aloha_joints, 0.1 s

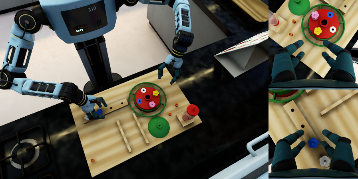R joints 38 46 -51 115 -120 71 -95, 468 -101 57, 26 41 -87, 85 -53 0, 46, tips 19 -31 131, 19 31 131, -19 31 131, -19 -31 131. L joints 22 78 -27 116 -89 63 -116, 464 282 119, 30 -41 -86, -81 -59 0, 50, tips 19 33 131, 19 -33 131, -19 -33 131, -19 33 131. Torso joints 795. Base. Camera 805 -77 880, -41 20 -89, 42 91 1
[0.385, 1.368, -0.463, 2.021, -1.546, 1.103, -2.029, 0.45, 0.019, 0.033, 0.131, 0.019, -0.033, 0.131, -0.019, -0.033, 0.131, -0.019, 0.033, 0.131, 0.655, 0.811, -0.886, 2.006, -2.090, 1.241, -1.652, 0.41, 0.019, -0.031, 0.131, 0.019, 0.031, 0.131, -0.019, 0.031, 0.131, -0.019, -0.031, 0.131, 0.795, 0.000, 0.000, 0.000]

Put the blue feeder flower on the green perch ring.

[0.385, 1.368, -0.463, 2.021, -1.546, 1.103, -2.029, 0.45, 0.019, 0.033, 0.131, 0.019, -0.033, 0.131, -0.019, -0.033, 0.131, -0.019, 0.033, 0.131, 0.654, 0.808, -0.889, 2.003, -2.095, 1.239, -1.652, 0.35, 0.019, -0.025, 0.131, 0.019, 0.025, 0.131, -0.019, 0.025, 0.131, -0.019, -0.025, 0.131, 0.795, 0.000, 0.000, 0.000]
